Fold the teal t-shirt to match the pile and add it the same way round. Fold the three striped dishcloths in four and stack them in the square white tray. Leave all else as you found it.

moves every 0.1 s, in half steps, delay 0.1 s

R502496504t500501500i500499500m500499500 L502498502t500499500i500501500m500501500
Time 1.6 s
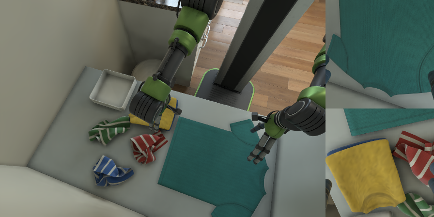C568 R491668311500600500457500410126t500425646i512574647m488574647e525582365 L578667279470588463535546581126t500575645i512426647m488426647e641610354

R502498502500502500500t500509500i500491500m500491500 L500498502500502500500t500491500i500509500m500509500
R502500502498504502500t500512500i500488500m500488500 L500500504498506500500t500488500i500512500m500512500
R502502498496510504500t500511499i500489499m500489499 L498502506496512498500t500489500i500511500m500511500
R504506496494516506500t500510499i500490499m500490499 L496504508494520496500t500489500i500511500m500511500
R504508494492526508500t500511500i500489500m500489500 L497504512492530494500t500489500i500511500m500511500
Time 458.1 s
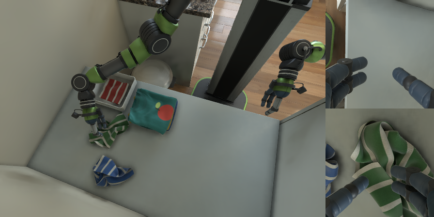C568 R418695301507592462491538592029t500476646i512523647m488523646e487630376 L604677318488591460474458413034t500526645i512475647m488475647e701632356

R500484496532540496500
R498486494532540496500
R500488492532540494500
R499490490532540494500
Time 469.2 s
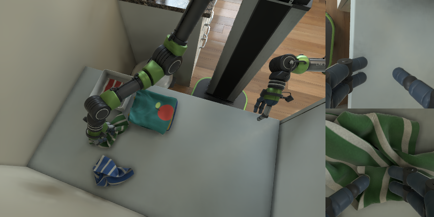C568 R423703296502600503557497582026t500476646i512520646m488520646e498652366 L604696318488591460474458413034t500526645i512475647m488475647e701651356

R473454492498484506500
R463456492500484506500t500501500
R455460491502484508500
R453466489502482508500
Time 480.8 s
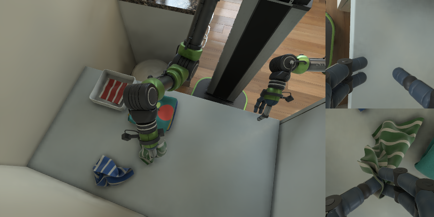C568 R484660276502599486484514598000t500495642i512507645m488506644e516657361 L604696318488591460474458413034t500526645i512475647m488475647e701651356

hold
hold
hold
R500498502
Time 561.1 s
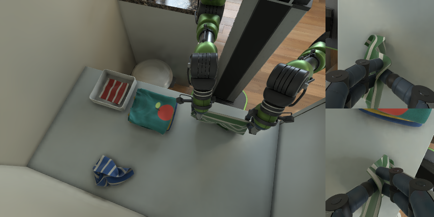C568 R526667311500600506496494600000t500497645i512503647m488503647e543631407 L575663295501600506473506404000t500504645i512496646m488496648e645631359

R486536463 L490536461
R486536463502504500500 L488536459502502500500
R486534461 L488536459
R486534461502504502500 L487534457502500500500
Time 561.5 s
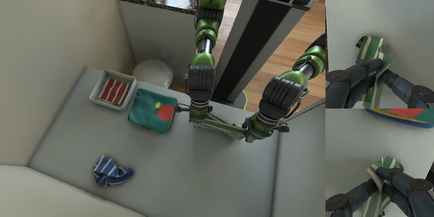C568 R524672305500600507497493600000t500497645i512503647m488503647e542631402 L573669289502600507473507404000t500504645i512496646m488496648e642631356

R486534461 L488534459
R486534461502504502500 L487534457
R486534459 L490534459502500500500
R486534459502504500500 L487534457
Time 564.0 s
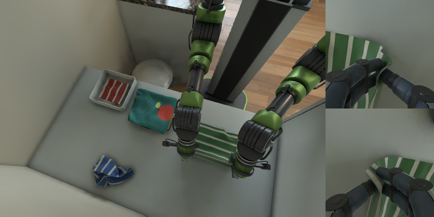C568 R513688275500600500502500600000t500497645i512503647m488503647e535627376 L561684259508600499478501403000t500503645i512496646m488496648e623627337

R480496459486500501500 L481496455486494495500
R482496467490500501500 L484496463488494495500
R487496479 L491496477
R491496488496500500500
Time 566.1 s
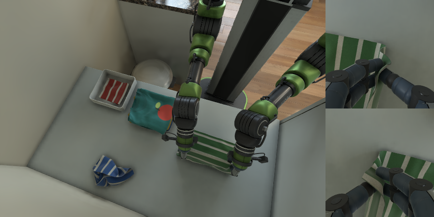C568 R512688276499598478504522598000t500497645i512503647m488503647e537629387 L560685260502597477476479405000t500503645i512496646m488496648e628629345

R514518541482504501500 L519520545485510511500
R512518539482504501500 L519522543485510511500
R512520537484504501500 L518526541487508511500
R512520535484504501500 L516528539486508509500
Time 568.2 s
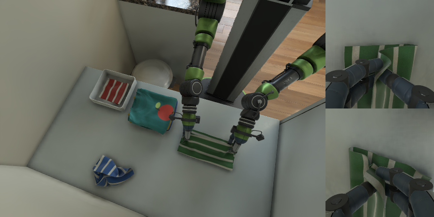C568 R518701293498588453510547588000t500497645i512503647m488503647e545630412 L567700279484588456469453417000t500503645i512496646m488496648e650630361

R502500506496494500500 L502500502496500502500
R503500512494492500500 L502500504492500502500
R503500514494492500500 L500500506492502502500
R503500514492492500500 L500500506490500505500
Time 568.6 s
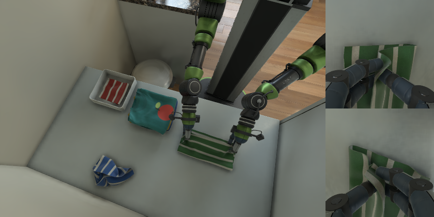C568 R519701293499587452507548587000t500497645i512503647m488503647e545630413 L567701279483587454470451418000t500503645i512496646m488496648e650630362

R505500512492492500500 L502502506492500504500
R503500510494494500500
hold
L500498502498500500500
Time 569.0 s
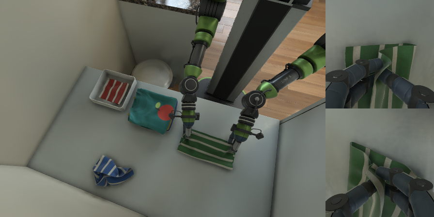C568 R519701295501586449504551586000t500497645i512503647m488503647e546630414 L567701279481585451471448420000t500503645i512496646m488496648e651630362

hold
hold
hold
R502500504498498500500 L502500502498500500500
R502500506496496500500t500528481i500475486m500476486 L502500504496500502500t500472481m500525485
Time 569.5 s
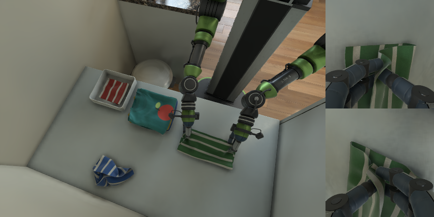C568 R519701295501586448504552586000t500497645i512503647m488503647e546630414 L567701279481585451471447420000t500503645i512496646m488496648e651630362

R505500510t500519487i500484490m500484490 L504500506t500481488i500515492m500517490
R505498512t500507495i500493496m500494496 L504500508t500493496i500506497m500507496
R505498512t500489500i500510499m500510499 L507500510498500500500t500512500i500490500m500490499
R505498512t500494501i500504500m500504500 L507498510t500506501i500497500m500497499
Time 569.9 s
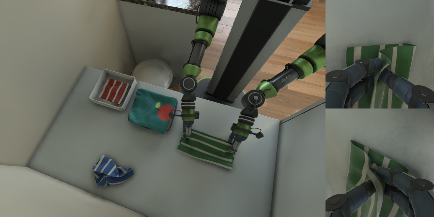C568 R520701296502585447502553585000t500497645i512504647m488503647e546630415 L567701280481584449471446421000t500503645i512496646m488495648e652630362

R505498512t500485501i500513500m500513500 L507498512t500514501i500488500m500488499
R505498512t500493501i500506501m500506501 L505498510t500506501i500495501m500495500
R505498512t500489500i500512500m500512500 L503498512t500511500i500489500m500489500
R505498512t500497500i500504500m500504500 L505498512t500503500i500496500m500496500
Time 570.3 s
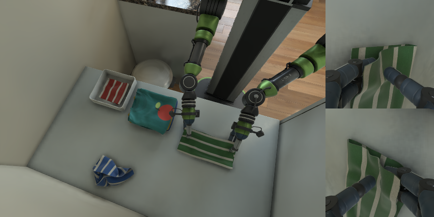C568 R520701298502585447502553585012t500484645i512513646m488513646e547630417 L568701281481584449471446421012t500515645i512486646m488486646e653630363

R507496520t500494500i500506500m500506500 L507498516t500506500i500493500m500494500
R509494525i500504500m500504500 L509496518i500496500m500496500
R512494533m500504500 L511496521i500496500m500496500
R512494537t500498500i500503500m500503500 L511494521t500502500m500497500
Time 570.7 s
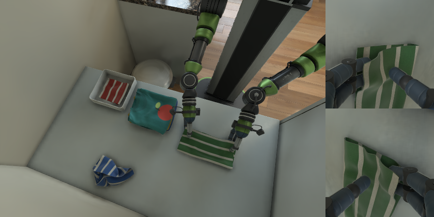C568 R521701300502585447502553585025t500478645i512520647m488520647e548629419 L569701283481584449471446421025t500522646i512480647m488480646e654630363

R512494539 L511494523
R512494537t500496500i500504500m500504500 L509494521t500503500i500498500m500498500
R510494529500498500500t500494500i500505500m500505500 L511494517t500502500i500498500m500498500
R507490520502496500500t500495500 L511494513
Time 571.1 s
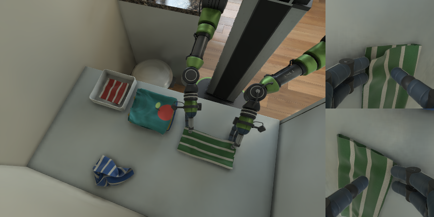C568 R523700306502585447502553585031t500476646i512523647m488523647e550628424 L570700286481584449471445421030t500524646i512477647m488477647e657629364

R509484516504492502500i500503500m500503500 L513488513502498500500
R511478513506488504500 L517482515504498500500
R515472513508484504500 L523478519506496498500
R517470513510482503500 L527476522506496498500
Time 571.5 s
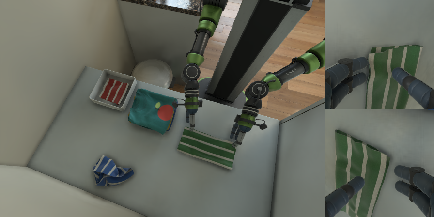C568 R524698308503586448499552586040t500471646i512528647m488528647e551627427 L572699288481584449471446421033t500525646i512476647m488476647e660629365

R517470511512480503500 L530474526506496498500
R517470509512480505500t500496500i500504500m500504500 L534472530506496498500
R516470503514478505500 L536470532
R518470499514476505500 L538468534504498498500
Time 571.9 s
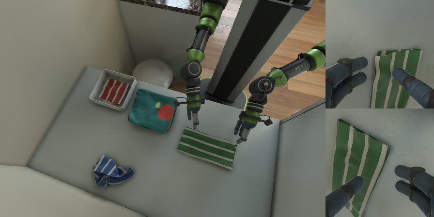C568 R527694310506588454489547588042t500470646i512529647m488529647e552627428 L577695292483586452472449418033t500525646i512476647m488475647e665627367

R520470495516472505500 L540468536504498498500
R522470493516472507500 L544468539506498498500
R523470491516472507500 L547468543506498498500
R527470488516472507500 L549466547506498500500
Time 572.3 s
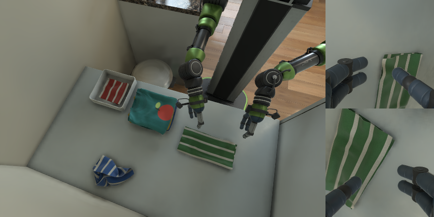C568 R530689310509592462475539589047t500467646i512532647m488532647e550628425 L583690297485587454473451417033t500525646i512476647m488475647e673625368

R529472486516472507500 L551466549506498500500
R531472484516470507500 L555466553506498498500
R533472482516470507500 L557464555
R535472480516472505500 L560464559504498498500
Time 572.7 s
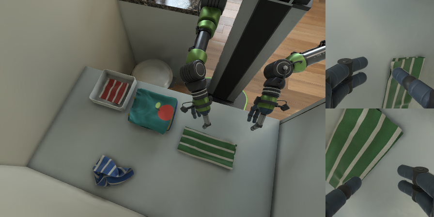C568 R534685308510595472461530587048t500467646i512532647m488532647e548629421 L590685305486589456474454415033t500525646i512476647m488475647e682621369

R537474478516472505500 L560464559504498498500
R535476476514474505500 L557466557506496498500
R529480480512478505500 L547472545
R521486487508484504500 L534480534
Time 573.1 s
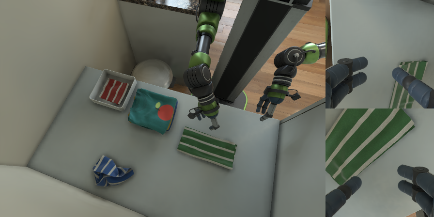C568 R539681305511598481447521582048t500467646i512532647m488532647e544630413 L600680314487590458474456414033t500525646i512476647m488475647e694615363

L519488521
R506496498
hold
hold
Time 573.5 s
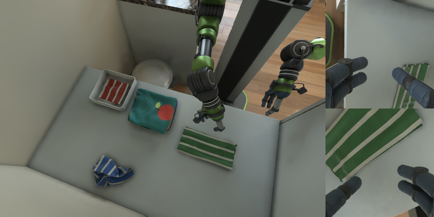C568 R542680303510598486441518579048t500467646i512532647m488532647e543631409 L604677318488591459475457413033t500525646i512476647m488475647e698612356

hold
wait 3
R498500502 L496500502
hold
hold
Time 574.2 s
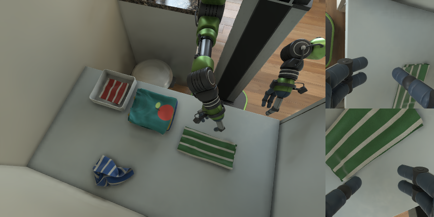C568 R542680303510598486441518579048t500467646i512532647m488532647e543631409 L604677318488591459475458413033t500525646i512476647m488475647e698612356

hold
L500500502
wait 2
R508500492502496502500t500499500i500501500m500501500
R515502481502490502500
R530504464504480506500
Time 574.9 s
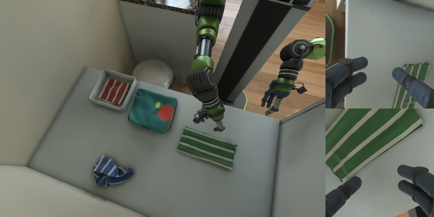C568 R542680303510598486441517579048t500467646i512532647m488532647e543631409 L604677318488591459475458413033t500525646i512476647m488475647e698612356

R541510452506474508500
R549514441506468508500
R550518437508464508500
R550522437508464508500
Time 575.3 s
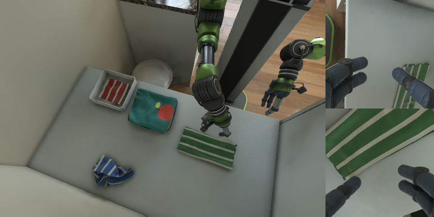C568 R547681296508599490432513572049t500466646i512532647m488532647e542631400 L604677318488591459475458413033t500525646i512476647m488475647e698612356

R549524439509464510500
R547528443507466510500
R545532445507466510500
R543538447504468508500
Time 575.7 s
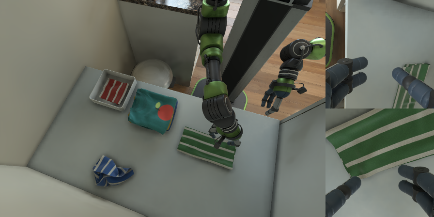C568 R555685286505600496419506558049t500466646i512532647m488533647e541629385 L604677318488591459474458413033t500525646i512476647m488475647e698612356

R541542450504472508500
R539550452504474508500
R535554456502478508500
R530550464502480506500
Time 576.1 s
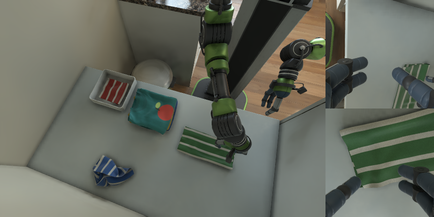C568 R561692278500600500410500544049t500466646i512532647m488533647e543625372 L604677318488591459475458413033t500525646i512476647m488475647e698612356

R523540475502486506500
R513534485
R506534494500496502500
R500538500
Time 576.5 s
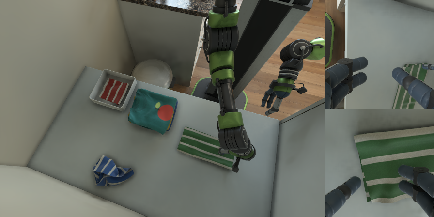C568 R566699273497600501407497536049t500466646i512532647m488533647e545621362 L604677318488591459475458413033t500525646i512476647m488475647e698612356

R500536502
R498526502
Rt500501500i500499500m500499500
R496506502t500504499i500497499m500496499
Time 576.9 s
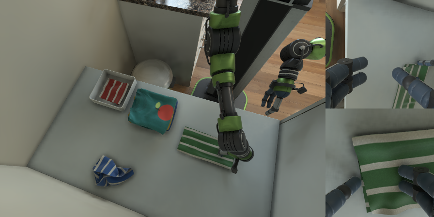C568 R566705273497600501406496535049t500467645i512532647m488533647e545620359 L604677318488591459475458413033t500525646i512476647m488475647e698612355

R494506504t500509499i500493499m500493499
R492506504t500517496i500487497m500487497 L498500502
Rt500525492i500481495m500481495
R492504506t500524490i500480494m500480494
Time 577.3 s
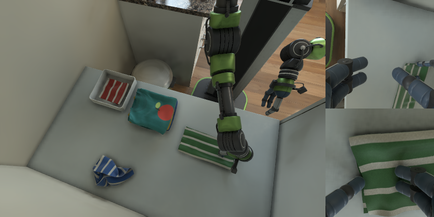C568 R566705272497600501406497535034t500475644i512526645m488526645e545620359 L604677318488591459475458413033t500525646i512476647m488475647e698612356

R494500506t500512496i500488497m500488497
R492498506500500502500t500500502i500497501m500496501
Rt500496505i500501503m500500503
R492498504t500493505i500503503m500503503
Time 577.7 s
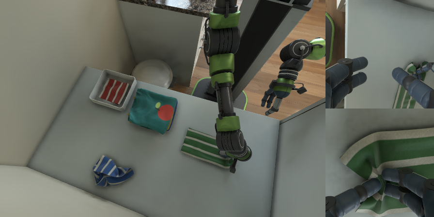C568 R564706273497600501406496535001t500493638i512511642m488511642e545620360 L604677318488591459475458413033t500525646i512476647m488475647e698612355

R494500504t500490505i500507503m500507503
R492500504t500488504i500509503m500510503
R494502506500500502500t500491503i500507502m500508502
R492504506t500492503i500505502m500506502
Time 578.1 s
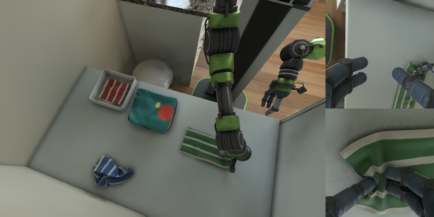C568 R564705273496600501406496535014t500485643i512516645m488516645e544620360 L604677318488591459475458413033t500525646i512476647m488475647e698612355

Rt500493503
Rt500493503
Rt500493502
Rt500493502
